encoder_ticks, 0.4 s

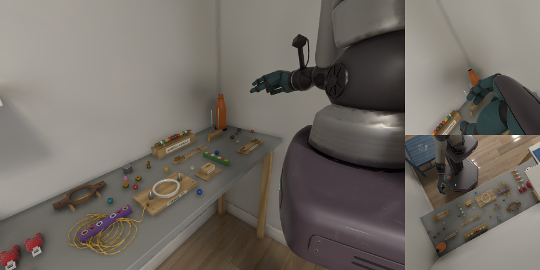R joints 65 24 -16 141 -47 -70 84, 306 -333 354, 91 2 -41, 9 -98 15, 37, tips 15 20 125, 24 72 125, 6 72 125, -10 40 66, -22 39 60. Torso joints 811. Base. Camera 139 349 468, 46 -80 -39, -88 -48 -5
2789,2324,1870,3655,1514,1255,3001,37,15,20,125,24,72,125,6,72,125,-10,40,66,-22,39,60,811,0,0,2048

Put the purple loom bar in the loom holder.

2661,2414,1946,3655,1602,1254,2845,34,15,23,124,24,72,125,6,72,125,-10,40,65,-21,39,60,811,0,0,2048
